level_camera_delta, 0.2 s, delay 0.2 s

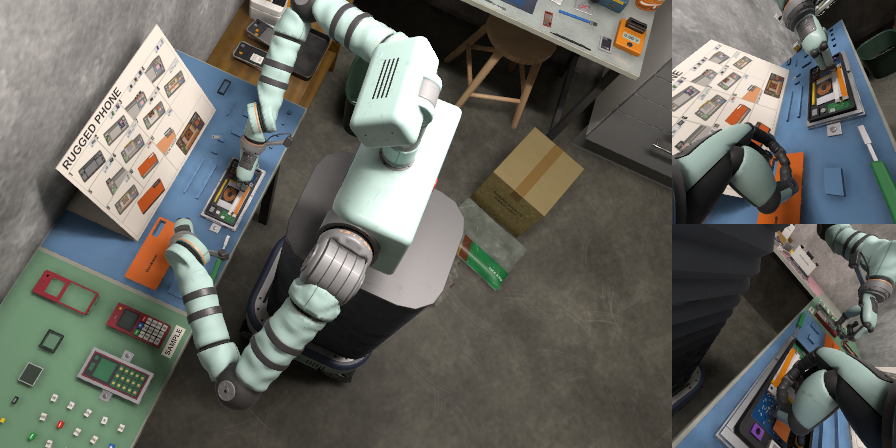R 25 1479 686, 0 100 0, -38 1 -93, 0, tips 14 35 90, 17 41 91, 6 37 54. L -108 1435 507, 0 100 0, 30 0 -95, 0, tips 14 -33 88, 17 -45 91, 6 -38 51. Base. Camera 2297, 16 92 37, 98 -17 0

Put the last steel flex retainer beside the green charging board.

R501496500500500500500t504517489i503486489m500500501 L501499500500500500500t505477482i505521480m500500503 B500500500
